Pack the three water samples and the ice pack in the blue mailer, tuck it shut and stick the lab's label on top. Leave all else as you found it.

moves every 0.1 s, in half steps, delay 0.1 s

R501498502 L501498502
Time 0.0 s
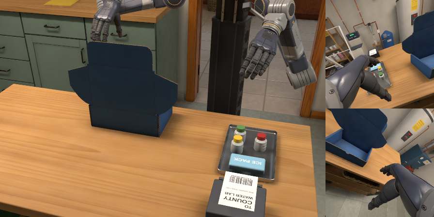C530 R450611573500600500455500411096t515488623i521606624m504606625r487607622l472604602e435603656 L561613507458589485522526594096t515512623i521394624m504394625r487393622l472396602e626641559

R501494502 L501494502
R503480501e499482498 L501480502e499482498
R503462501e499464498 L501462502e500464500
R501452504e499454498 L503452503e499454498
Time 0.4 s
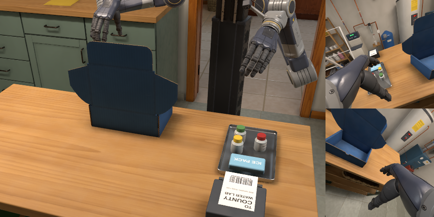C530 R450606573500600500455500411096t515488623i521606624m504606625r487607622l472604602e435598656 L561608507458589485522526594096t515512623i521394624m504394625r487393622l472396602e626636558

R501452504e499456498 L503452503e499456496
R501458502e499460498 L501458502e500460500
R500472500e501470502 L500472500e499470509
R501488502
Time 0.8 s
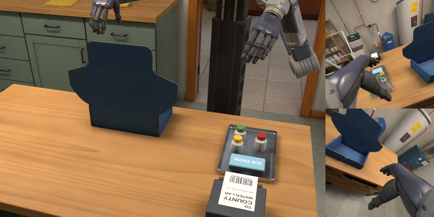C530 R450597573500600500455500411096t515488623i521606624m504606625r487607622l472604602e435590656 L561600507458589485522526594096t515512623i521394624m504394625r487393622l472396602e626627558

hold
hold
hold
R503498501
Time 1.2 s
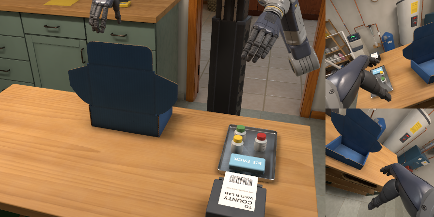C530 R450597573500600500455500411096t515488623i521606624m504606625r487607622l472604602e436589656 L561600507458589485522526594096t515512623i521394624m504394625r487393622l472396602e626627559

B501499501
B506493505
L501498502 B514483512
B523472520
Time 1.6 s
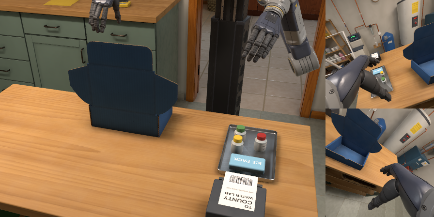C530 R448596570499600500456500410096t515488623i521606624m504606625r487607622l472604602e431589653 L561599507457589484520526594096t515512623i521394624m504394625r487393622l472396602e623627559

B530463526
B535458529
B538456531
B537457531
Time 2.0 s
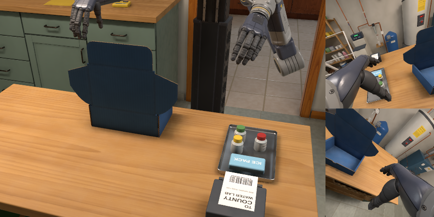C530 R431597554500600500464500407096t515488623i521606624m504606625r487607622l472604602e409589635 L549599501460589481512526596096t515512623i521394624m504394625r487393622l472396602e608627558

B532462528
B525469522
B518479515
B509490507
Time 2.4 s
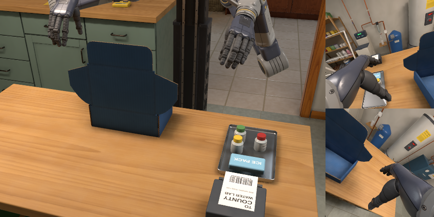C530 R420598540501600500471500404096t515488623i521606624m504606625r487607622l472604602e392589620 L541600495461589478505526596096t515512623i521394624m504394625r487393622l472396602e597627557

hold
hold
hold
hold
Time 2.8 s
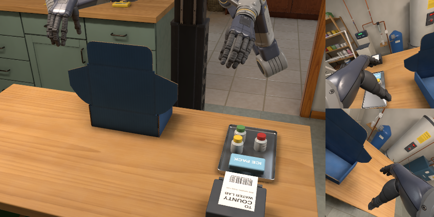C530 R421597540500600500471500404096t515488623i521606624m504606625r487607622l472604602e391589619 L543599496461589478505526596096t515512623i521394624m504394625r487393622l472396602e597627557

hold
hold
hold
hold
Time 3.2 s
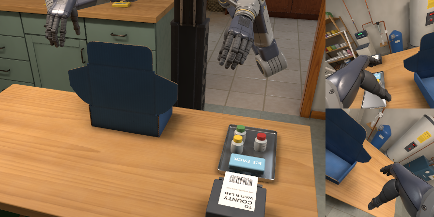C530 R420597540500600500471500404096t515488623i521606624m504606625r487607622l472604602e391589619 L541600495461589478505526596096t515512623i521394624m504394625r487393622l472396602e596627557

hold
L517514484494514485500t500499500i500501500m500502500r500502500l500501501
L532530466489528468500t500490501i500510501m500510500r500510500l500507504
L537536459490532463500t500489501i500513501m500512500r500512500l500508504
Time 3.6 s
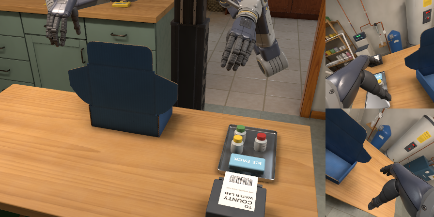C530 R420597540500600500471500404096t515488623i521606624m504606625r487607622l472604602e391589619 L545603491470593478519529594096t515509624i521398625m504397625r487396622l472398603e598627558

L537534459488532464500t500485501i500514501m500512500r500512500l501508504
L538534461488530464500t500487500i500512500m500512500r500512500l501509504
L539534463487530462500t500487500i500511500m500512500r500512500l500508503
L537534464487532462500t500488500i500511500m500512500r500512500l500510502
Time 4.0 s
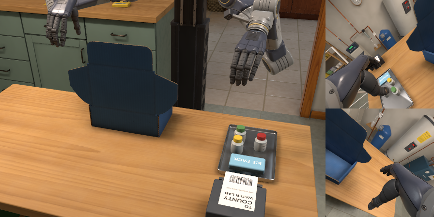C530 R420597540500600500471500404096t515488623i521606624m504606625r487607622l472604602e391589619 L554611482491596474549527583063t515492624i521415626m504413625r488413622l473409609e603625560

L537534464488532464500t500495500i500501500m500501500r500506500l500508501
L535534464488532464500t501481498i500509499m500504499r500505500l500507500
L532534468488532464500t500498500i500503500m500504500r500503500e517484500
L526530474488530464500t501486498i500510499m500507499l500503500e517486500
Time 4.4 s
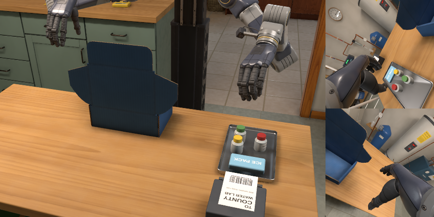C530 R420597540500600500471500404096t515488623i521606624m504606625r487607622l472604602e391589619 L563619473510593466574516566040t516477624i521424625m504420625r488421622l472419609e606622560

L520530481487526468500t499506500i500499500m500503500e510494503
L519544484492518480500t499505500
L521560483496508491500t499508501
L514568488
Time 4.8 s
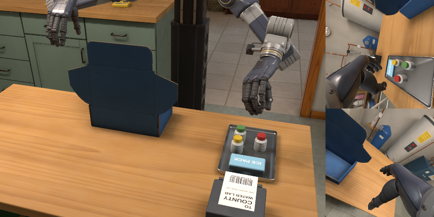C530 R420597540500600500471500404096t515488623i521606624m504606625r487607622l472604602e391589619 L568629468520588458584507554044t515482624i521423625m504423625r488422622l472420610e607623562

L507566495
L502540499
L499510503
hold
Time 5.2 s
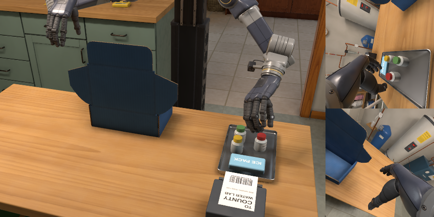C530 R420597540500600500471500404096t515488623i521606624m504606625r487607622l472604602e391589619 L568638467520588458584507554046t515484624i521423625m504423625r488422622l472420610e605628565

hold
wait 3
L501496504
hold
hold
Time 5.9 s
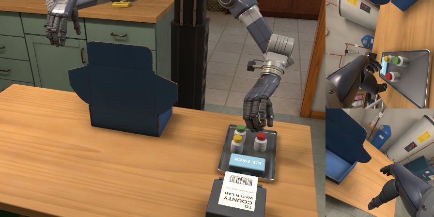C530 R420597540500600500471500404096t515488623i521606624m504606625r487607622l472604602e391589619 L568638467520588458584507554046t515484624i521423625m504423625r488422622l472420610e605628565

hold
L501514502t500491500i500508500m500508500r500508500l500507500
L501530502t500487500i500511500m500511500r500512500l500510500
L501536502t500488500i500511500m500511500r500512500l500510500
L501534502t500493500i500508500m500508500r500508500l500508500
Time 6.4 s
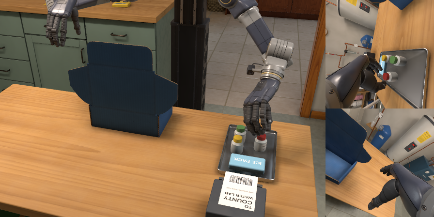C530 R420597540500600500471500404096t515488623i521606624m504606625r487607622l472604602e391589619 L568643467520588458584507554025t515473624i521433625m504433625r488432622l472429610e604630567

L501520502t501497499i500502500m500501500r500505500l500506500
Lt501492498i500504499m500502500r500505500l500506500
Lt502486496i500506498m500503499
Lt501488497
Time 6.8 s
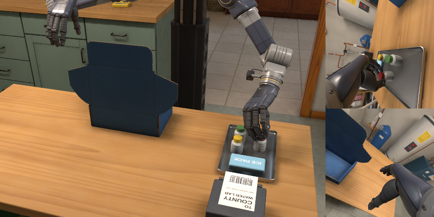C530 R420597540500600500471500404096t515488623i521606624m504606625r487607622l472604602e391589619 L569646467520588458584507554019t515469624i521435625m504435625r488439622l472437610e603631568

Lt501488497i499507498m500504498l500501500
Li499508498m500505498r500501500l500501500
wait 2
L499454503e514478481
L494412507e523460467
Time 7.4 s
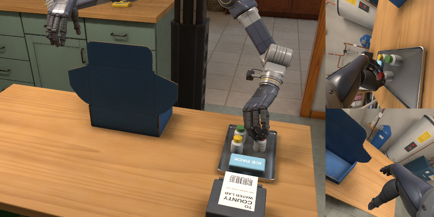C530 R420597540500600500471500404096t515488623i521606624m504606625r487607622l472604602e391589619 L568642467520588458584507554018t515469624i521436625m504435625r488440622l472438610e604629567

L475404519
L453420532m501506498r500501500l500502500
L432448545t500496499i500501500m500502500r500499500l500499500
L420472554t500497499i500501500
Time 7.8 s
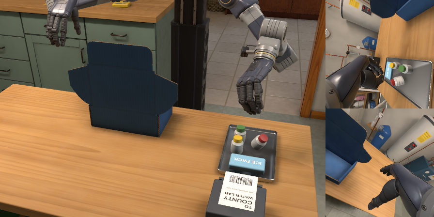C530 R420597540500600500471500404096t515488623i521606624m504606625r487607622l472604602e391589619 L559625474520588457584507554000t516457621i520443623m504441623r488441622l472439610e605624561

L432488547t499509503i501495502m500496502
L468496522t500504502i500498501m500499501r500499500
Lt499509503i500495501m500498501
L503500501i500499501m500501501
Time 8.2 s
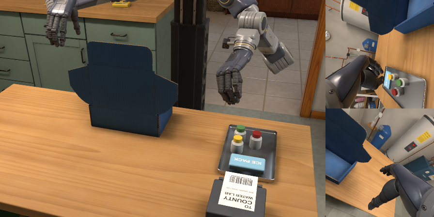C530 R420597540500600500471500404096t515488623i521606624m504606625r487607622l472604602e391589619 L550624479520588458584507554008t515463623i521440625m504439625r488439622l472437610e603625560

hold
hold
L531512485t500507500i500494500m500494500r500494500l500493500
L561526469t500516500i500486500m500485500r500486500l500486500
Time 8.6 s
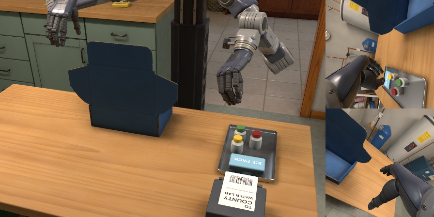C530 R420597540500600500471500404096t515488623i521606624m504606625r487607622l472604602e391589619 L552625478520588458584506554014t515467624i521438626m504438626r488438622l472436610e603625561

L570534465t500516500i500485500m500484500r500488500l499485500
L563538468r500489500l501489499
L541546479l501495499
L520550492
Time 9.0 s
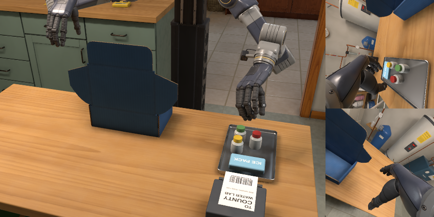C530 R420597540500600500471500404096t515488623i521606624m504606625r487607622l472604602e391589619 L565634471520588458584507554044t515483624i521424626m504423626r487423622l472421609e605628565

L506532500i500499500
hold
hold
hold
L501514502t500496500i500505500m500505500r500504500l500505500
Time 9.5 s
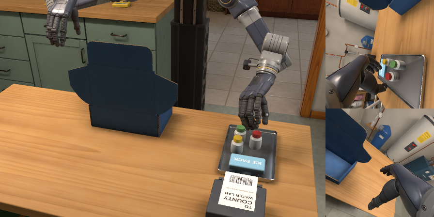C530 R420597540500600500471500404096t515488623i521606624m504606625r487607622l472604602e391589619 L566638471520588458584507554046t515484624i521423626m504422626r487422622l473420609e604630567

L500530500t500488500i500512500m500513500r500512500l500513500
L500538500i500513500r500512500l500513500e496510512
L501534502t500489500i500512499m500512499r500512500l500512500
L501518502t500495500r500506500l500505500
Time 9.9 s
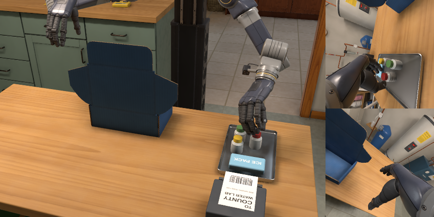C530 R420597540500600500471500404096t515488623i521606624m504606625r487607622l472604602e391589619 L566645470520588458584507554024t515473624i521434626m504434626r487433622l473432609e603632570

L499506503t500501500i500501500m500504500r500504500l500503500
Lt501496498i500502499m500500499r500504500l500504500
Lt502488497i500505499m500502499
Lt502485496i500507498
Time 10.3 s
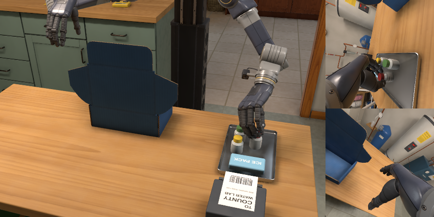C530 R420597540500600500471500404096t515488623i521606624m504606625r487607622l472604602e391589619 L566647470520588458584507554020t515472624i521437625m504437625r487440622l472438609e602632570

Lt502487497m500503499
Lt502487496i499509497m500506498r500502500l500501500
hold
Lt501486496i499510497r500502500l500501500
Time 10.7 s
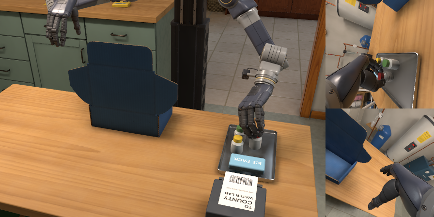C530 R420597540500600500471500404096t515488623i521606624m504606625r487607622l472604602e391589619 L566647470520588458584507554017t515470624i521437625m504437625r487442622l472440609e602632570

Lt501485496m501506498l500501500
L501476502
L499434503
L487408510
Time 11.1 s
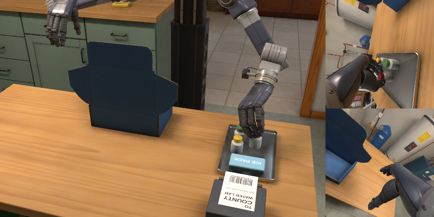C530 R420597540500600500471500404096t515488623i521606624m504606625r487607622l472604602e391589619 L566643470520588458584507554017t515470624i521438625m504437625r487443622l472441609e604630568

L468410522
L447432534
L430458545e493488477
L419478552
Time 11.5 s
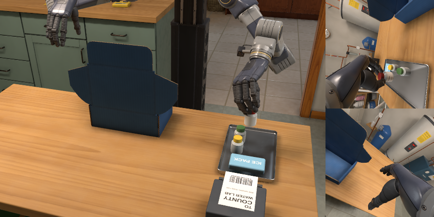C530 R420597540500600500471500404096t515488623i521606624m504606625r487607622l472604602e391589619 L557626476520588458584507554017t515470624i521438625m504437625r487443622l472441609e604625561

L416490553
L414494554
L417494555
L416496553
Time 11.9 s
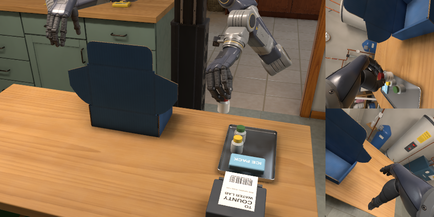C530 R420597540500600500471500404096t515488623i521606624m504606625r487607622l472604602e391589619 L538624488520588458584507554017t515470624i521438625m504437625r487443622l472441609e597627557

L414496548e461490466
L409496543e456484460
L407496537
L406496529
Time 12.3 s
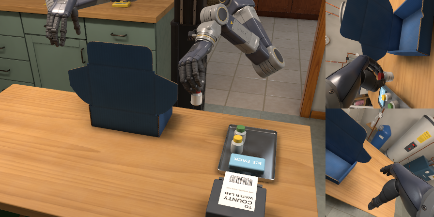C530 R420597540500600500471500404096t515488623i521606624m504606625r487607622l472604602e391589619 L518623498520588458584507554017t515470624i521438625m504437625r487443622l472441609e587624549

L404496519
L402498513
L401498512e426472465
L426498508e443476476
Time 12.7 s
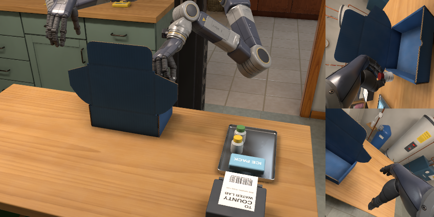C530 R420597540500600500471500404096t515488623i521606624m504606625r487607622l472604602e391589619 L496623501521588458584506554017t515470624i521438625m504437625r487443622l472441609e570619540

L467498504
hold
hold
hold
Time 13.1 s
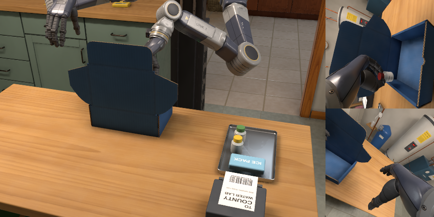C530 R420597540500600500471500404096t515488623i521606624m504606625r487607622l472604602e391589619 L488623502521588458584506554017t515470624i521438625m504437625r487443622l472441609e567617539

hold
hold
L503500501
hold
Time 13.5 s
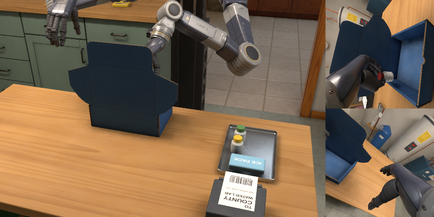C530 R420597540500600500471500404096t515488623i521606624m504606625r487607622l472604602e391589619 L488623502520588458584507554017t515470624i521438625m504437625r487443622l472441609e567617539

hold
hold
L503542497
L501584493
L501598493
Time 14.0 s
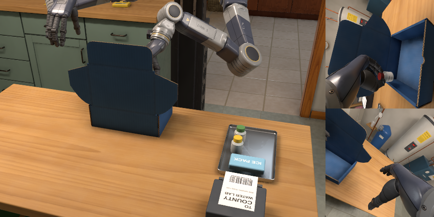C530 R420597540500600500471500404096t515488623i521606624m504606625r487607622l472604602e391589619 L488629501520588458584506554017t515470624i521438625m504437625r487443622l472441609e569623543

L501590493e519536536
L501562497
L502532499
L503512501
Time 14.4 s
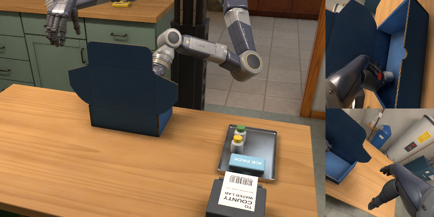C530 R420597540500600500471500404096t515488623i521606624m504606625r487607622l472604602e391589619 L488646500520588458584506554017t515470624i521438625m504437625r487443622l472441609e572628549

L503502501
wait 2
Lt500492498i500505499m500503499
Lt501500500i500501500m500501500
Lt500502500i500499500m500499500r500498500l500498500
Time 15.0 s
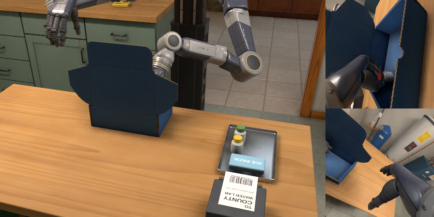C530 R420597540500600500471500404096t515488623i521606624m504606625r487607622l472604602e391589619 L488647500520588458584507554018t515471624i521437626m504437626r487443622l472441609e572629549

Lt500503500i500497500m500497500r500497500l500497500
Lt500503500i500496500m500496500r500495500l500495500
L503498501t500507500i500491500m500491500r500490500l499488500
Lr500486500l499486500
Lr500489500l500489500
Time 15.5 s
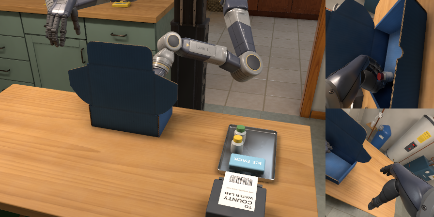C530 R420597540500600500471500404096t515488623i521606624m504606625r487607622l472604602e391589619 L488647500520588458584506554031t515476624i521430626m504430626r487435622l472432609e572629549

Lr500493500
Ll501498500
hold
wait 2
R502510516487484505500t500508501i500492501m500492500r500492500l500494503 L505454507t501504501i500496500m500496500r500496500l500496500
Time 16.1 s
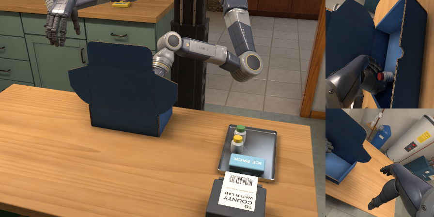C530 R420597540500600500471500404096t515488623i521606624m504606625r487607622l472604602e391589619 L488647500520588458584507554037t514479624i521427625m504426626r487426622l472424609e572629549

R504522531473466509500t500512501i500488501m500488500r500488500l500491505 L509410512
R503526540470460510500t500511501i500487501m500488500r500488500 L525402514t500504500e501462465
R503526540470462510500t500512500i500489500m500488500r500488500l501494503 L548414511
R503526535470462510500t500512500i500489500m500488500r500488500l501492503 L578442501
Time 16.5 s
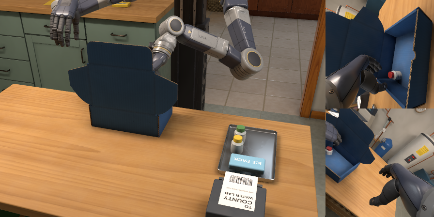C530 R420602545496598481496481402078t515500624i521592626m504594625r488594622l472596607e397608637 L492630502520588457584507554045t515483625i521423626m504423626r487422622l472420609e573622543

R504526533470460510500t500511500i500495500m500497500r500494500 L599472495
R505526535470460510500t500502500m500498500l500498501 L607490487
R503524533472464511500t500507500i500496500m500497500r500498500l500496500e578570550 L605494482e571514538
R499514520483478507500t501521497i500488499m500492499 L601496472500508500500
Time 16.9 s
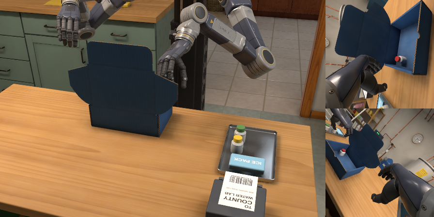C530 R421608552498590457526459412061t515510624i521585626m504587625r488586622l473590609e414628651 L513624500520588458584507554046t515484624i521423626m504422626r487422622l472420609e588625550

Rt500503500i500499500m500499500 L598498465501516497500
Rt500494500i500503500m500500501 L596500455502518499500
Rm500502500 L595502451500518500500
L594504449500518500500
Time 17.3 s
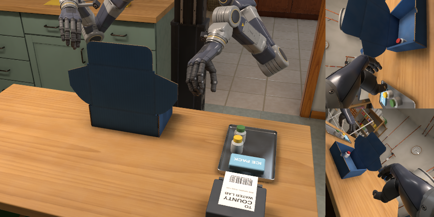C530 R420609553499588453532456416054t515514624i521582626m504584626r488584622l473586609e416629652 L535623491515589456590507544046t515484624i521423626m504422626r487422622l472420609e600626559

L590506451500518500500
L580524457500516500500e528496521
L565546468499512498500e517506526
L537562481e499520529
